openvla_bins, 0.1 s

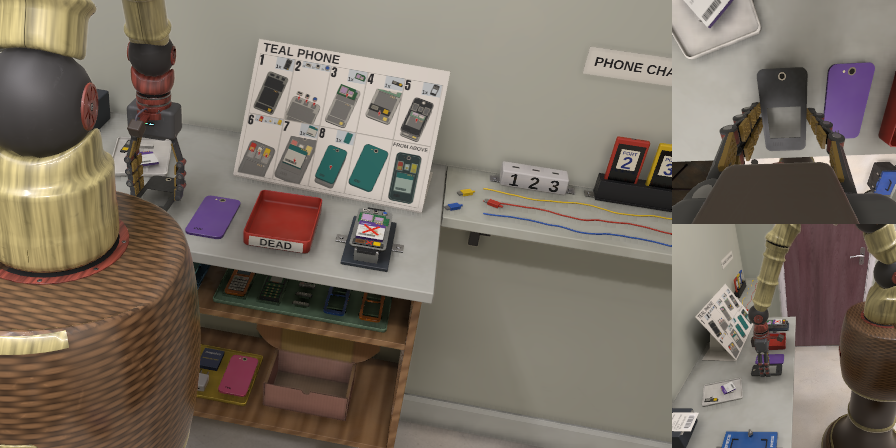R -354 -73 1520, -9 84 53, 98 16 -9, 72. Base. Camera 831, 9 -84 -53

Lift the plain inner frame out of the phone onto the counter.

128 133 131 128 128 128 121 128 128 128
